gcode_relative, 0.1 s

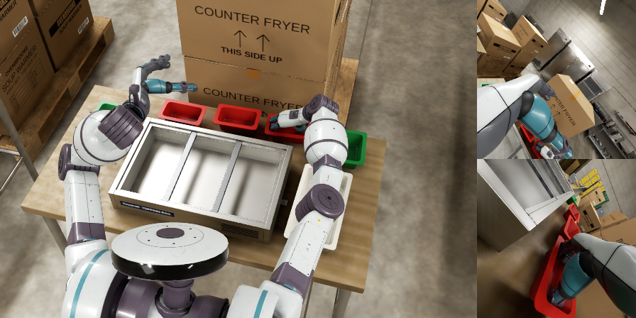R 1032 -92 46, 38 2 -93, -5 100 0, 92, tips 15 9 155, 31 125 153, 6 117 158. L 621 160 651, 75 -63 -20, -63 -77 8, 119, tips 21 13 152, 30 -130 154, 6 -130 154. Base. Camera -391 -318 1678, 59 18 -78, 28 -96 -2

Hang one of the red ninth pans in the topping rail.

T1 G91 G1 X-0.1 Y0.0 Z8.4 A0.0 B0.0 C0.0 S119.0
